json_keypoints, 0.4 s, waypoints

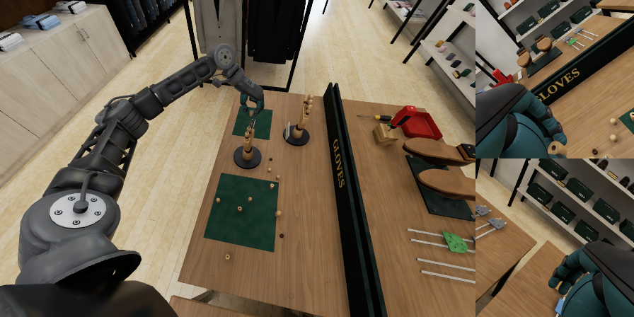R 422 -458 1123, 0 1 -100, 76 -65 0, 56, tips 15 11 124, 24 82 125, 6 82 125, -10 41 66. L 571 455 1045, 2 -4 -100, -66 75 -4, 8, tips 15 -33 124, 24 -57 125, 6 -56 125, -10 -43 55. Base. Head 53 56. Camera 203 57 1521, 34 45 -83, 80 -60 0
{"right": {"points": [421.8, -459.1, 1243.0, 393.6, -433.3, 1123.1, 451.0, -482.5, 1122.8], "thumb": [15.3, 11.3, 124.5], "index": [24.2, 81.7, 125.5], "middle": [6.3, 82.0, 125.3], "ring": [-9.9, 40.6, 65.9]}, "left": {"points": [568.0, 459.2, 1165.1, 561.4, 465.3, 1044.6, 580.0, 444.0, 1045.8], "thumb": [14.6, -33.2, 124.0], "index": [23.8, -56.6, 125.1], "middle": [6.0, -56.4, 125.1], "ring": [-10.0, -43.0, 55.5]}, "base": [0.0, 0.0, 0.000], "head": [0.926, 0.979]}

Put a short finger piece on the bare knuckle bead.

{"right": {"points": [421.4, -459.3, 1242.9, 393.1, -433.3, 1123.1, 450.6, -482.6, 1122.7], "thumb": [15.2, 11.4, 124.5], "ring": [-9.9, 40.6, 66.0]}, "left": {"points": [570.2, 461.4, 1151.3, 566.7, 465.1, 1031.0, 579.8, 450.0, 1031.8], "thumb": [14.4, -43.0, 121.0], "index": [22.8, -52.4, 123.0], "middle": [5.9, -50.4, 122.2], "ring": [-9.9, -42.7, 55.7]}, "head": [0.916, 0.980]}
